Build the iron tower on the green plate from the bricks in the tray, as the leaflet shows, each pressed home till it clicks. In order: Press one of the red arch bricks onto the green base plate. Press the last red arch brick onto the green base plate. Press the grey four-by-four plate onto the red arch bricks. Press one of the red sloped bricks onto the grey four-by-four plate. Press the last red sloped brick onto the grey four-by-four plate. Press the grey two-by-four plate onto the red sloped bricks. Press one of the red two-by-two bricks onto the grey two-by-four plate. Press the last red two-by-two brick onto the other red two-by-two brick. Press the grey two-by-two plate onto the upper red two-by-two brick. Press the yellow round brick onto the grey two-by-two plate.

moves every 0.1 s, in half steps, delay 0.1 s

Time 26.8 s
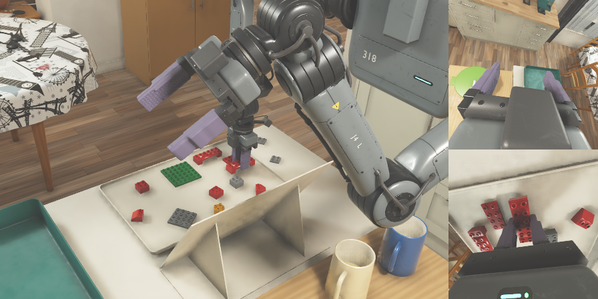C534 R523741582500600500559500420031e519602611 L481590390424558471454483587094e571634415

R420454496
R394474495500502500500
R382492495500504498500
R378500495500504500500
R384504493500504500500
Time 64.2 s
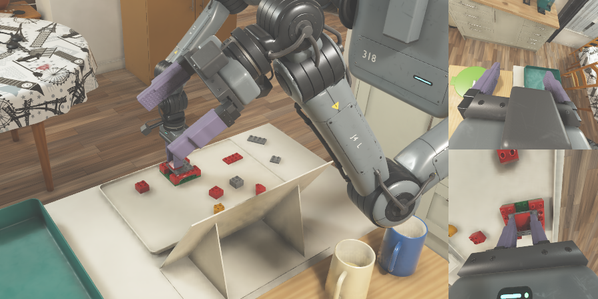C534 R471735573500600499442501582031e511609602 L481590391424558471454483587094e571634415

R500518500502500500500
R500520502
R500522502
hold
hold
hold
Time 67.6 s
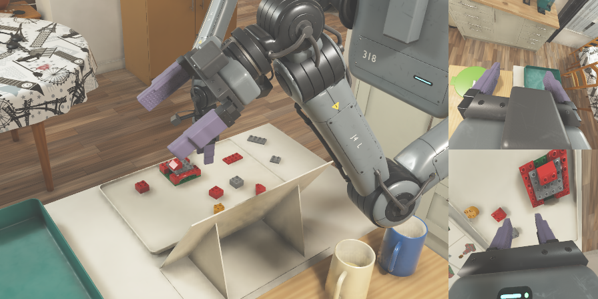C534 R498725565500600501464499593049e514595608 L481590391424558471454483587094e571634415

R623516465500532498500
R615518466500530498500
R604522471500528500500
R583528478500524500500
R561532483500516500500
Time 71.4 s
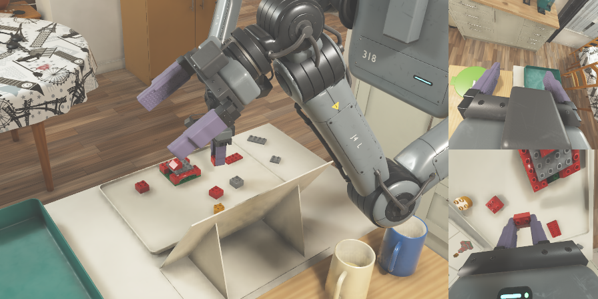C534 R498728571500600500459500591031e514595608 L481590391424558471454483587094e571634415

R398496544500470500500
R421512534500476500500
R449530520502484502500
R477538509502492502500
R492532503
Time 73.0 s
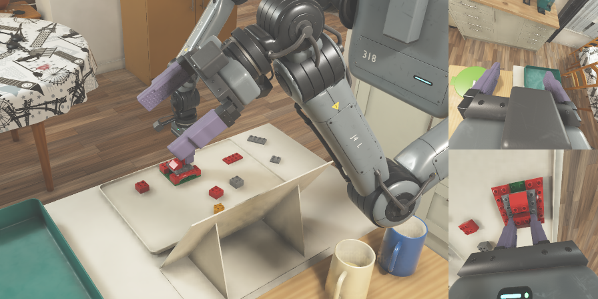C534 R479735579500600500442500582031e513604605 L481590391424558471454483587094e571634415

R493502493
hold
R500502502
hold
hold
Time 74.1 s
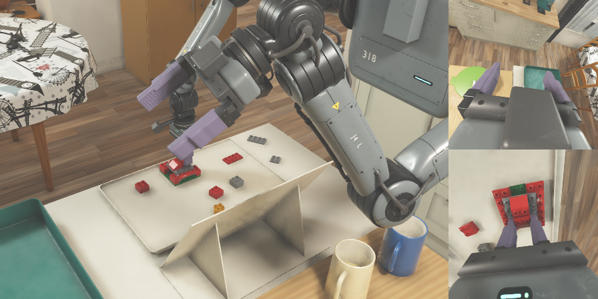C534 R478736578500600499442501581031e512605605 L481590390424558471454483587094e571634415

R500506500
R500510500
R500514500
R500518500502500500500
R500520500
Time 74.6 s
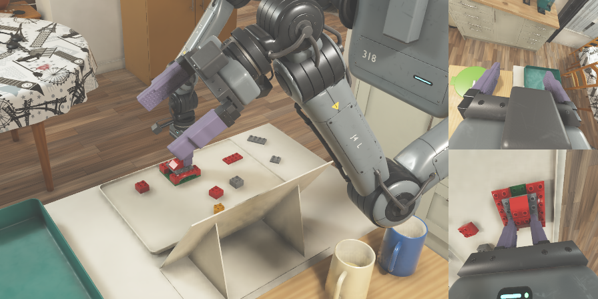C534 R478737578500600499442501581031e512606604 L481590391424558471454483587094e571634415

R502522500
hold
R502522500
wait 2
R502508500
R502498500
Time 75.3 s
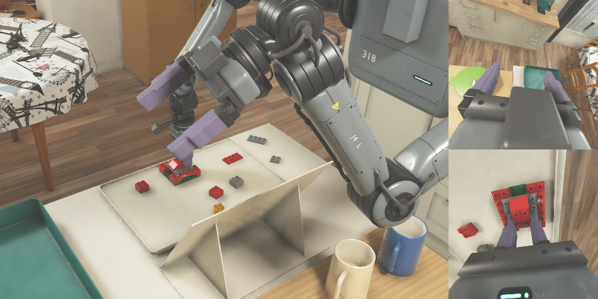C534 R478737578500600500442500581031e512606604 L481590391424558471454483587094e571634415

R502494500
hold
R498498500
hold
hold
R500502500
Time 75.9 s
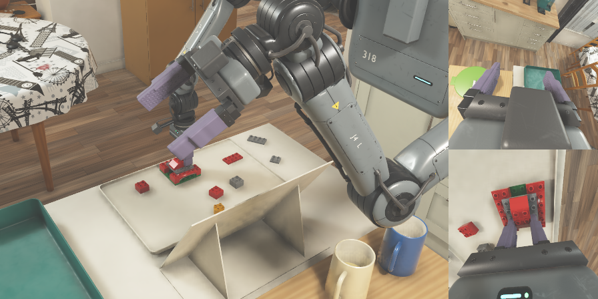C534 R478737578500600500442500581031e512606605 L481590391424558471454483587094e571634415

R500506500
hold
hold
R500502500500500500518
hold
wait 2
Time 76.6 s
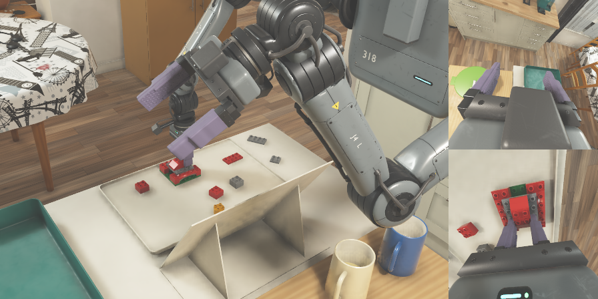C534 R478737578500600500442500581039e512606604 L481590391424558471454483587094e571634415

hold
hold
R500496500
R500482500
R502466502500502500500
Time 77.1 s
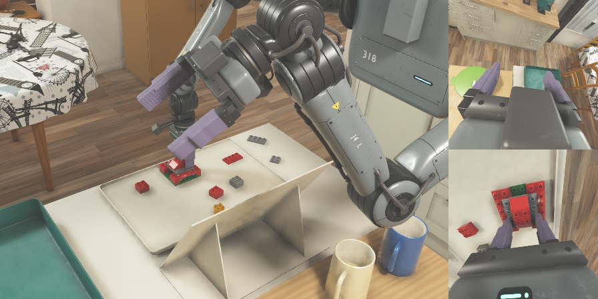C534 R478737578500600500442500581049e512606604 L481590390424558471454483587094e571634415

R520452519500512500500
R546446538500522500500
R573460560500532500500
R590484572500542500500
R595502578498546500500
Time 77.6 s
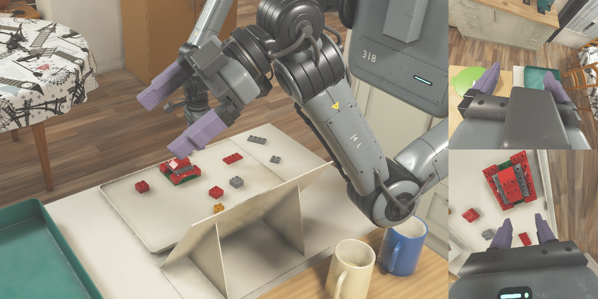C534 R493725590500600500463499593049e515586610 L481590391424558471454483587094e571634415

R595508580498546500500
R597508579500546500500
R595510578500546500500
R595512578500544500500
R595512576500544500500
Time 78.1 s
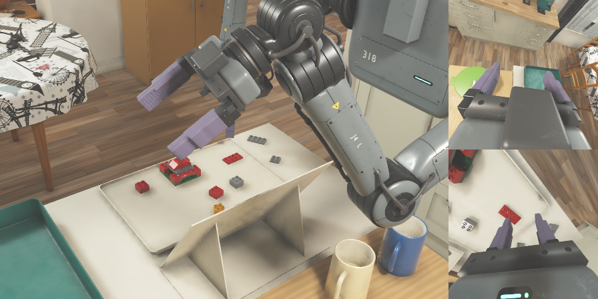C534 R516728610500600500502500600049e517582610 L481590390424558471454483587094e571634415

R588514572500542500500
R577518564500536500500
R560524550500528500500
R544530536500520500500
R524530519500512500500
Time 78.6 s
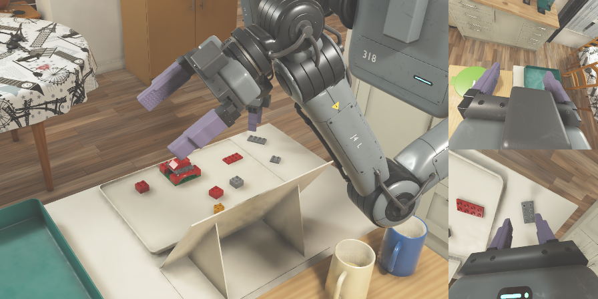C534 R538734627500600500537500593049e519592612 L481590391424558471454483587094e571634415

R507524507
R500512502
hold
hold
R498510500
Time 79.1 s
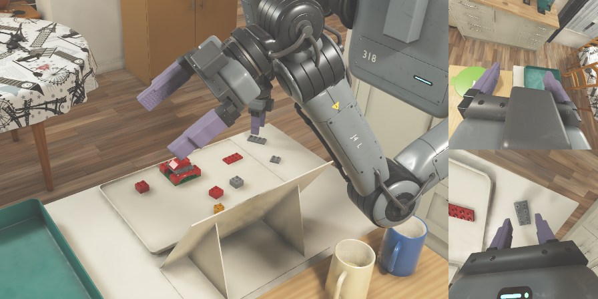C534 R539737628500600500539500592049e520596612 L481590391424558471454483587094e571634415

R498520500
R500530498500498500500
R502536498
R502534498500498500500
R500528498
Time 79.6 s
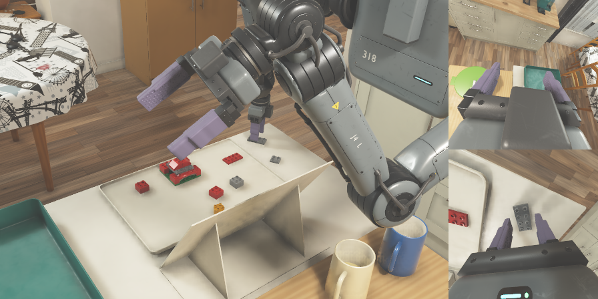C534 R539745628500600500538500593049e522603612 L481590390424558471454483587094e571634415

R500520500
R500512500
hold
hold
hold
R500500500500498500460
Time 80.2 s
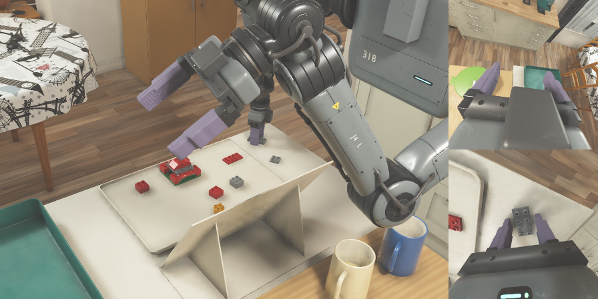C534 R539748628500600500537500593049e522606612 L481590391424558471454483587094e571634415

R500500500500498500460
R500500500500500500460
hold
R500500500500500500460
hold
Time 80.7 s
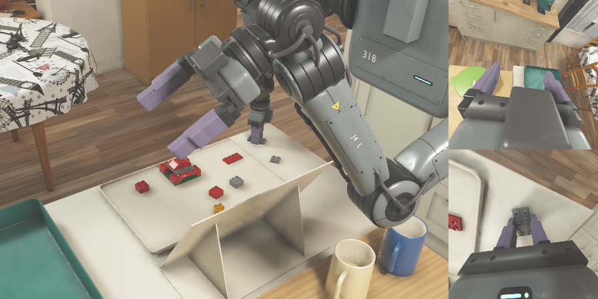C534 R539748628500600500537500593031e522606612 L481590391424558471454483587094e571634415

R500492500
R498474500
R483456488500494500500
R460444467500482500500
R434446445500470500500
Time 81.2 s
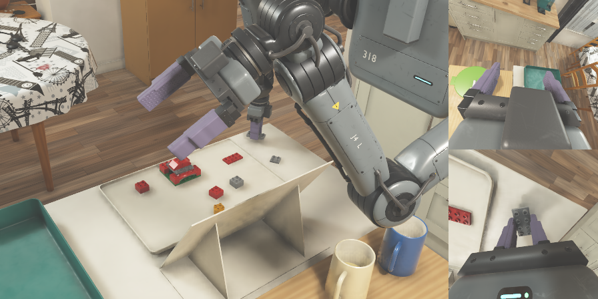C534 R537741626500600500533500594031e521601612 L481590391424558471454483587094e571634415

R416460433500462500500
R407472424500460500500
R403480421500458498500
R401484421500456498500
R403484421498456500500
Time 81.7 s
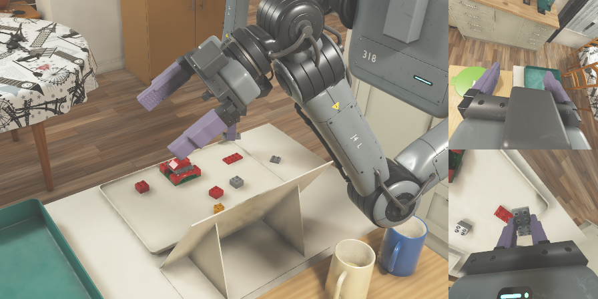C534 R510731604500600500492500600031e517586610 L481590391424558471454483587094e571634415

R403484421500458500500
R403486421500458500500
R407488422500458500500
R412492428500462500500
R425500440500468500500
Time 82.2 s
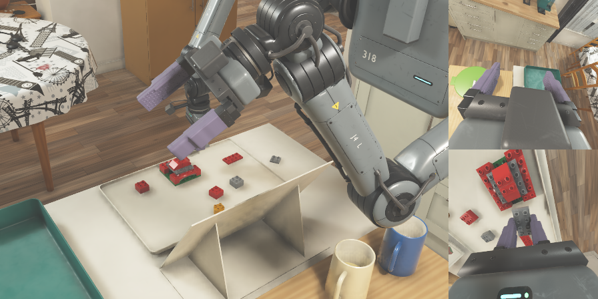C534 R486728585500600500457500590031e515591609 L481590391424558471454483587094e571634415

R440510452500474500500
R462518467500482500500
R482522484502492500500e490528485
R495518495
R498508500500498502500
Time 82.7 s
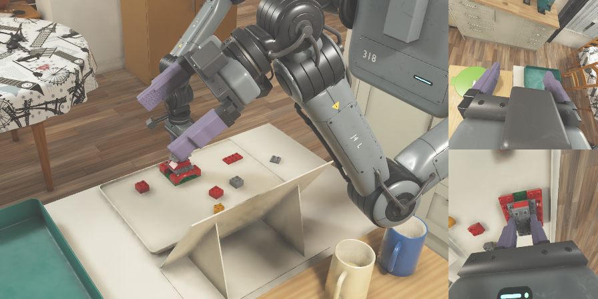C534 R475731576500600500442500581031e512603605 L481590390424558471454483587094e571634415

R502502502
hold
hold
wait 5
R500502500
R500506500498502502500
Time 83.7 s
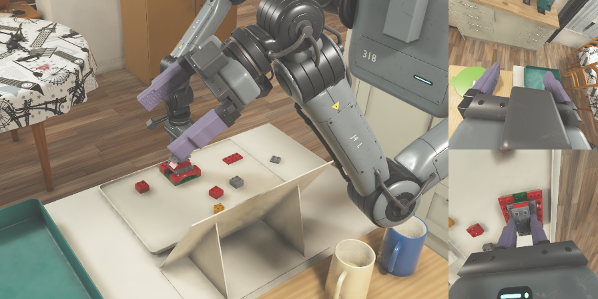C534 R474732576500600500441500581031e511604604 L481590391424558471454483587094e571634415

R500506500
R500506500
R498506500
R498508500
R500512500500500500500
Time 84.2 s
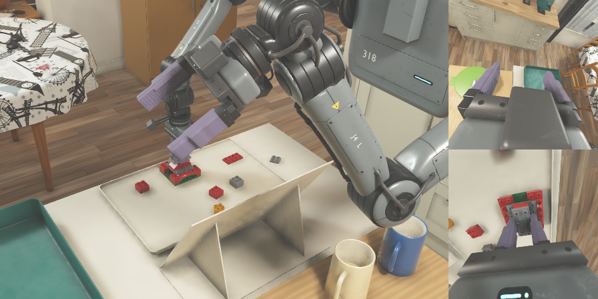C534 R475733576499600499442500581031e511604604 L481590391424558471454483587094e571634415

R500516498
R500524498
R500530500502500500500
R500532500
hold
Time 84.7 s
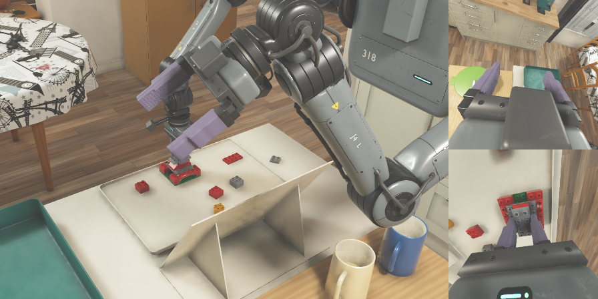C534 R474734576500600500442500582031e511605604 L481590391424558471454483587094e571634415

hold
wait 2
R502514498
R502504498
R502498498
R502494500
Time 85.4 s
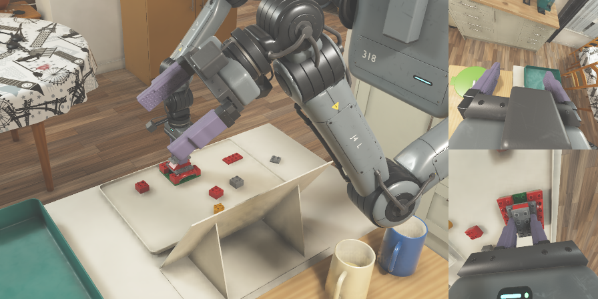C534 R474734575500600500442500582031e511605604 L481590390424558471454483587094e571634415

hold
hold
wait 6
R498500498
hold
R498502500
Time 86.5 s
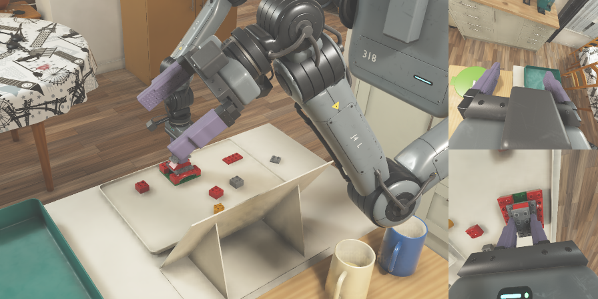C534 R474733575500600500442500582031e511604604 L481590391424558471454483587094e571634415

hold
hold
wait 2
R500502500498500498500
R500504500499500496500
R500504500
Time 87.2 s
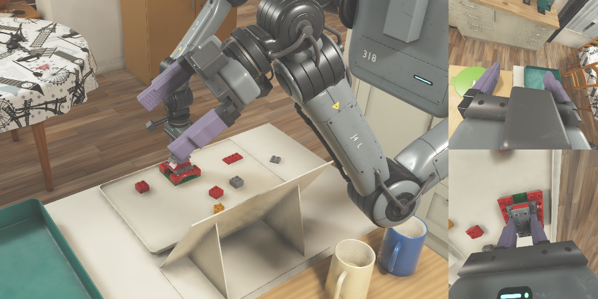C534 R474733576501600500442501581031e511605603 L481590391424558471454483587094e571634415

R500504498
R502506500
R500508500
R500510500
R500516500500500502500
R500522500
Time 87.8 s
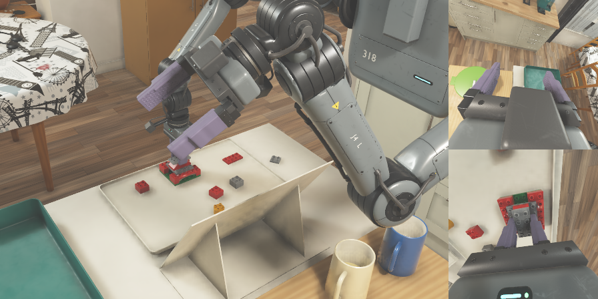C534 R474734576501600500442501582031e511606603 L481590391424558471454483587094e571634415

R502528500502500502500
R502530500
hold
hold
hold
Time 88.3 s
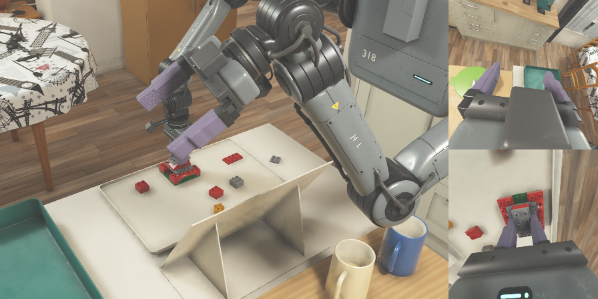C534 R474734576501600500442501582031e511606603 L480590391424558471454482587094e571634415

hold
R502532500
R502534500
hold
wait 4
R502516500
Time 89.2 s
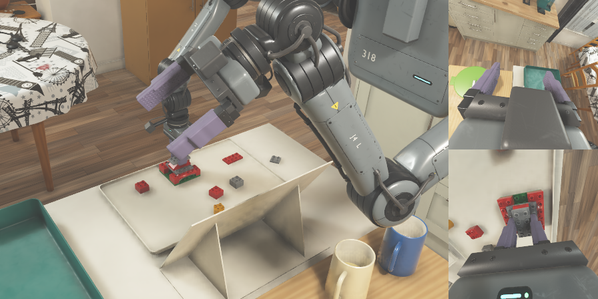C534 R474734576502600499442502581031e511606603 L480590391424558471454482587094e571634415

R502500500
R502494500
R500490500
R498492500
hold
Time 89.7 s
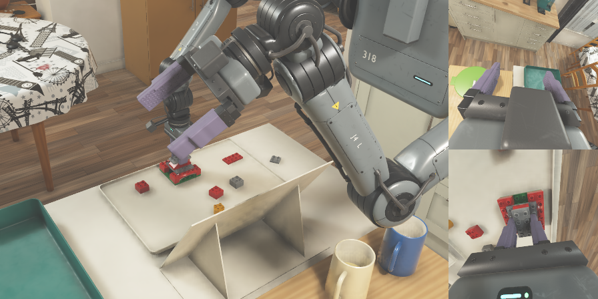C534 R474733576500600500442500582031e511605604 L481590390424558471454483587094e571634415

hold
hold
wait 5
R500504500
R500510500
R500510500
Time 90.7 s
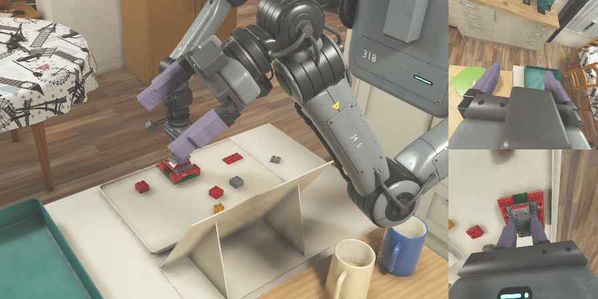C534 R474733575500600500442500582031e511605604 L481590391424558471454483587094e571634415

R500508500
R500510500
R500516500
R502524500
R502532500
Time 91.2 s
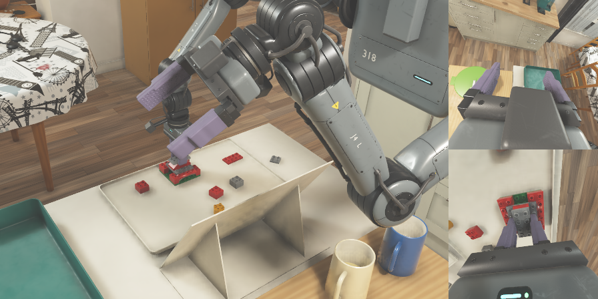C534 R474734576501600500442501582031e511606603 L481590391424558471454483587094e571634415

R502534500
hold
hold
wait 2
R502518498
R502504498
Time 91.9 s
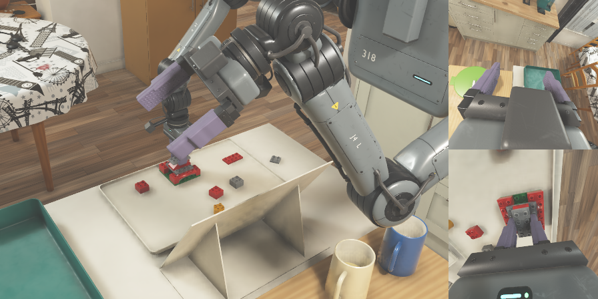C534 R474734576502600499442501582031e511606603 L481590391424558471454483587094e571634415

R502500498
hold
R500500500
hold
R500500500500500500514
R500500500500500500509
hold
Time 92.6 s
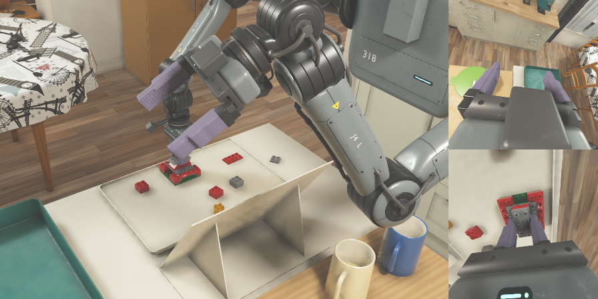C534 R474734575500600500442500582031e511606603 L481590391424558471454483587094e571634415

hold
hold
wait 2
R500498500
R500494500
hold
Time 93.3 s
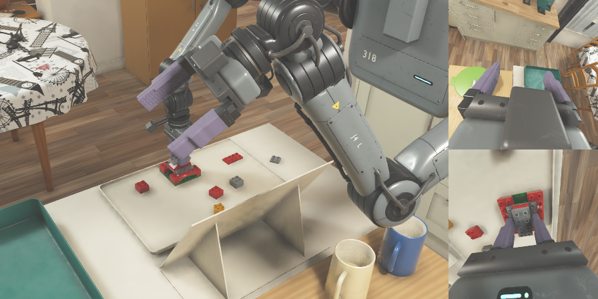C534 R474734575500600500442500582040e511606603 L481590390424558471454483587094e571634415

hold
hold
R500500500500500500460
hold
hold
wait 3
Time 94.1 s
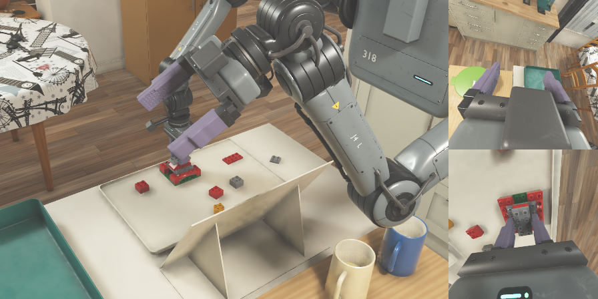C534 R474733575500600500442500582031e511605604 L481590390424558471454483587094e571634415

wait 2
R500504500
R500510500
R500516500
R500522500
R500522500
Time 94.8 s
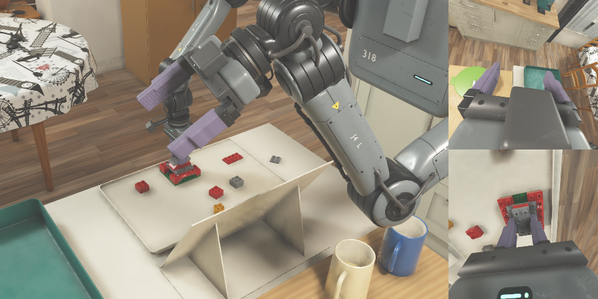C534 R474734575500600500442500582031e511606603 L481590391424558471454483587094e571634415

hold
hold
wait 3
R500508500
R500498500
R500494500
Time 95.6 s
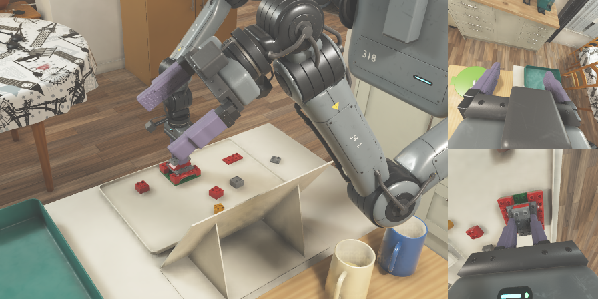C534 R474734575501600500442500582031e511606603 L481590390424558471454483587094e571634415

hold
hold
hold
R500504500
R500506500
hold
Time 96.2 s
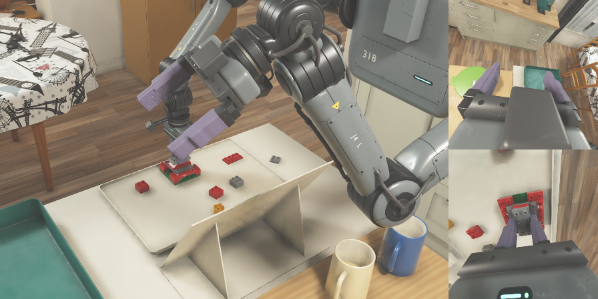C534 R474734576500600500442500582031e511605604 L481590391424558471454483587094e571634415

hold
R500502500500500500517
hold
hold
hold
R500500500
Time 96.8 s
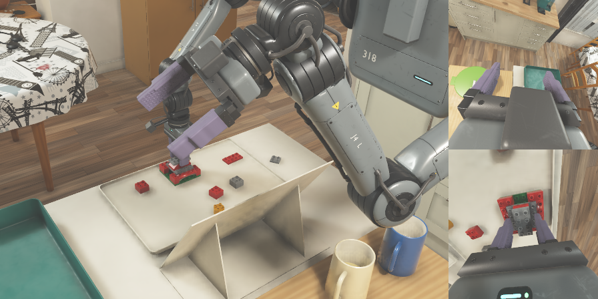C534 R474734575500600500442500582048e511606603 L481590390424558471454483587094e571634415

hold
R500498500
R500486500
R496472498
R476460485
R456462466500498500500
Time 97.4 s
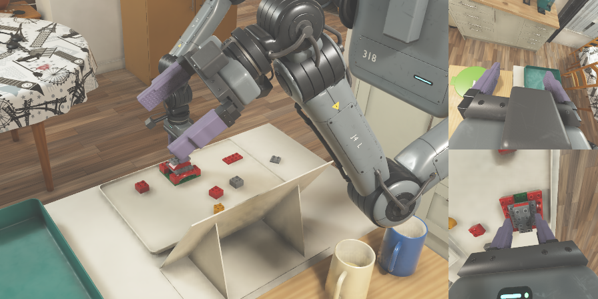C534 R472728574500600500442500582048e511603604 L481590391424558471454483587094e571634415

R432486447500496500500
R417514437500496500500
R419526435500496500500
R431528443
R447530457500498500500
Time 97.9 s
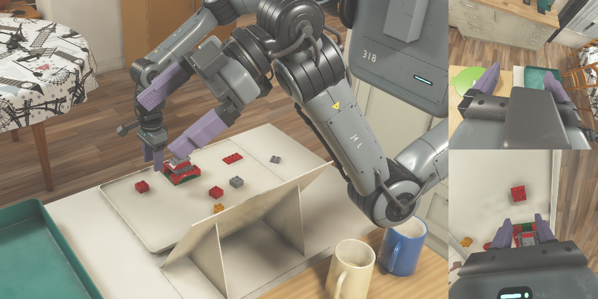C534 R454730560500600500440500580048e505615594 L481590390424558471454483587094e571634415

R461532471
R479528487
R494522497
R500512502
hold
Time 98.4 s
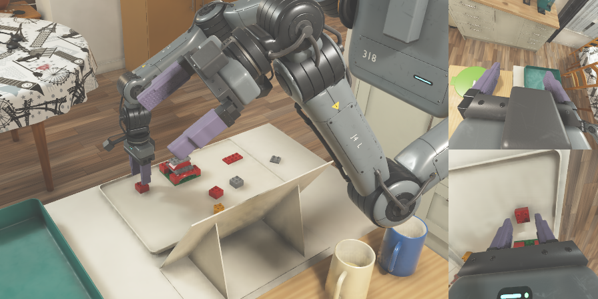C534 R447737555501600500439501579048e501624581 L481590391424558471454483587094e571634415

hold
hold
R500512498
R500524496
R500532496
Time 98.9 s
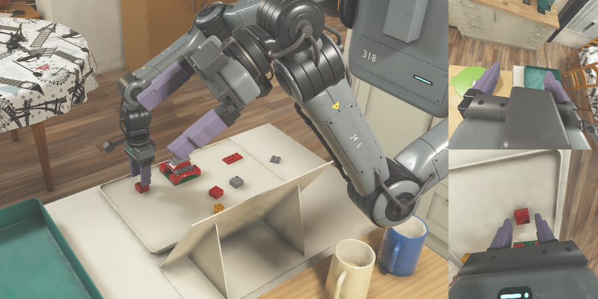C534 R447739555500600500439500579048e501625580 L481590391424558471454483587094e571634415

R500532500
R500526500
R500516500
R500508500
R500502500
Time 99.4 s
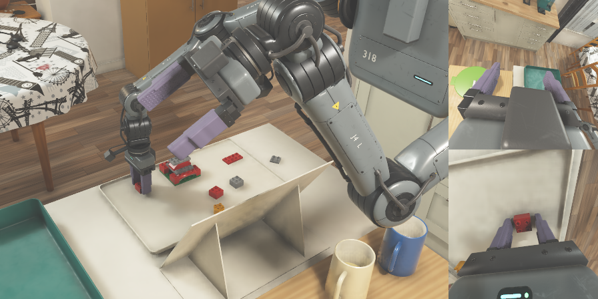C534 R447745554500600500439500579048e500629575 L481590390424558471454483587094e571634415

hold
hold
R500500500500500500460
R500500500500500500460
R500500500500500500460
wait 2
R500500500500500500461
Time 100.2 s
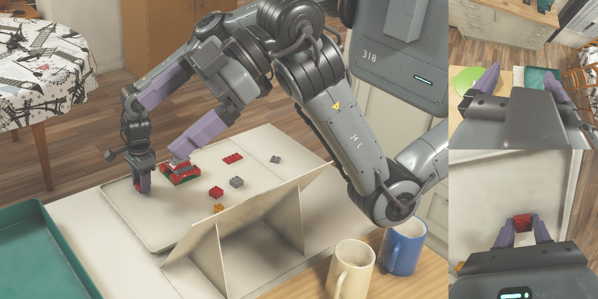C534 R447745554500600500439500579033e501629575 L481590391424558471454483587094e571634415

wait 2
R500498500
R500484500
R504466502
R515442512
R529426524500502500500
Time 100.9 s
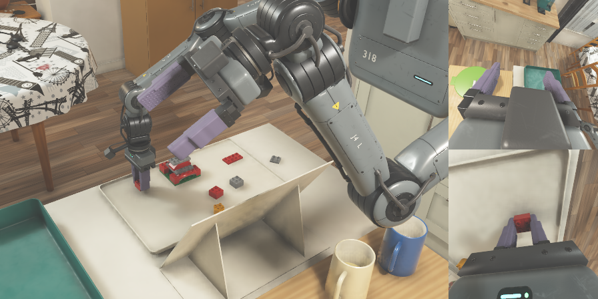C534 R448740555500600500439500579031e501624582 L481590390424558471454483587094e571634415

R555434547
R579454562500502498500
R587470565498504498500
R579482560
R564496550
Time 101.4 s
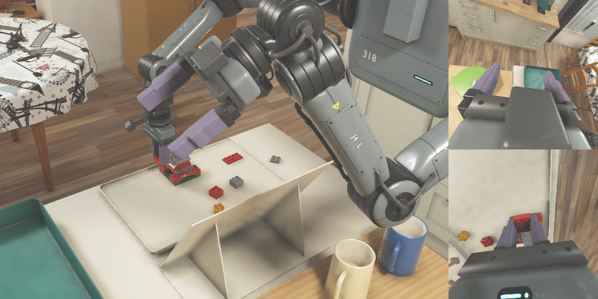C534 R465726569500600500441500581031e510605603 L481590391424558471454483587094e571634415

R550506538500502500500
R528514522
R509518509
R500514500
hold
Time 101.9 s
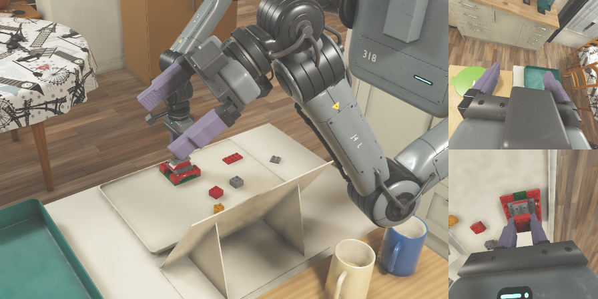C534 R474729576500600500442500581031e512602605 L481590390424558471454483587094e571634415

hold
hold
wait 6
R500502498
hold
hold
